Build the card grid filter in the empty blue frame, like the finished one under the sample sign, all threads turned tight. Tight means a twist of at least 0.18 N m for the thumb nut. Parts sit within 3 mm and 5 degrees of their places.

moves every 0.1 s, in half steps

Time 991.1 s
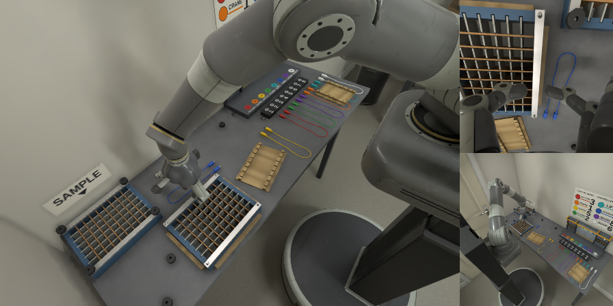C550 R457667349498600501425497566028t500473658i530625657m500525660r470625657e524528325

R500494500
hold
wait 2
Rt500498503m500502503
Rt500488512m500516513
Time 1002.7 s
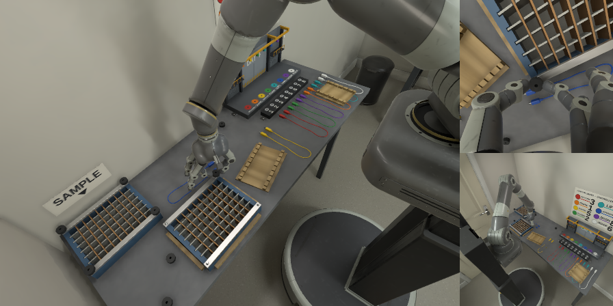C550 R476672371500600500402500480022t500476676i530595676m500521677r470595676e526520350

R500500502502604500500
R500500502502604500500e492514446
R500502502500606500500
R500500502500606500500
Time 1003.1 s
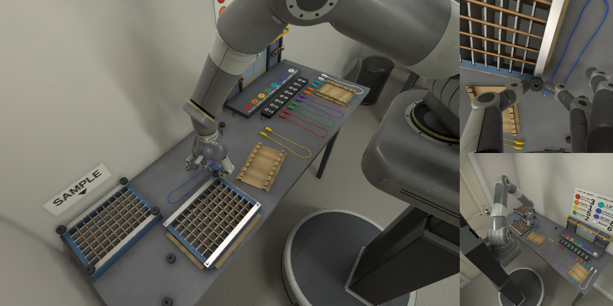C550 R476672372500600500419500559022t500476676i530595676m500521677r470595676e525523339

R500500502500604500500
R500502502500604500500e494524446
R502500502500604500500
R502500500500604500500
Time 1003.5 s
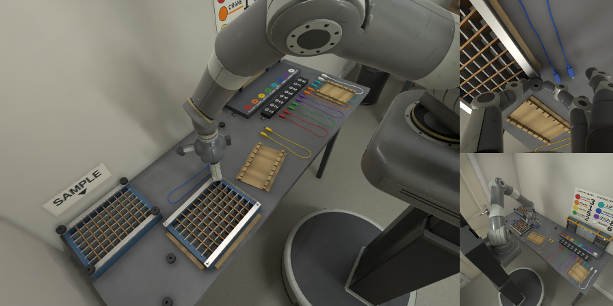C550 R476672372500600500488500599022t500476676i530595676m500521677r470595676e523528327

R502502500500604500500
R502500500500604500500
R502500500500604500500e498536450
R502502500500604500500
